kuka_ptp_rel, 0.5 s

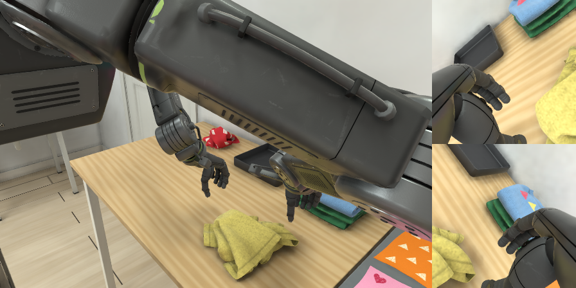R joints 52 53 -92 106 20 -41 63, 476 -175 885, 1 2 -100, 94 34 2, 42, tips 12 12 105, 18 67 105, 3 67 105, -11 68 102, -23 70 92. L joints 72 14 -125 109 22 -81 130, 397 14 880, 2 -4 -100, -99 -14 -1, 40, tips 13 -13 104, 18 -66 105, 4 -66 105, -11 -66 102, -23 -68 92. Torso joints 862. Base. Camera -16 -506 1311, 57 71 -42, 78 -63 -1

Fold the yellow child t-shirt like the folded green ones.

R: PTP_REL {A1 -2.00, A2 -4.71, A3 -0.21, A4 -7.56, A5 -1.65, A6 2.37, A7 0.67}
R: GRIP(43.3)
L: PTP_REL {A1 0.53, A2 -8.24, A3 -6.73, A4 -7.43, A5 9.10, A6 1.67, A7 13.07}
L: GRIP(40.7)
